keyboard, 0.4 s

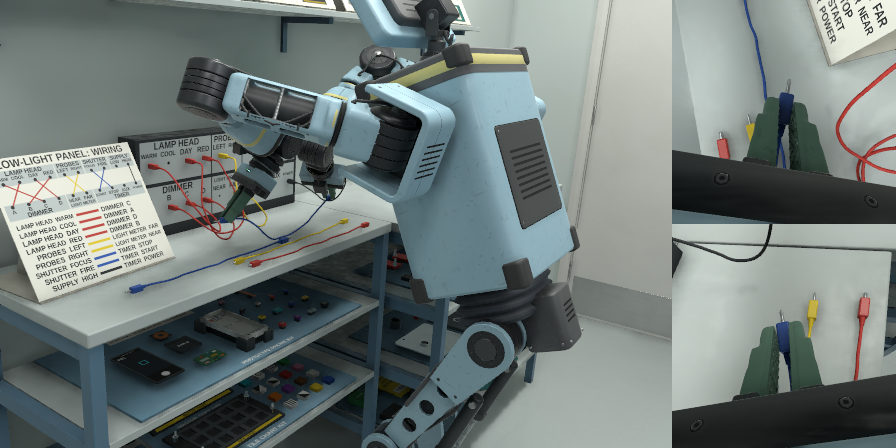R -1 393 1695, 17 67 72, 97 2 -25, 11. L -220 382 1386, -53 79 -32, -52 0 86, 11. Base. Camera 1338, 1 27 96, 100 -5 0

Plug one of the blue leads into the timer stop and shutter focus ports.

R> d1 r17 q17 x11 L> d19 r25 w24 e15 x11
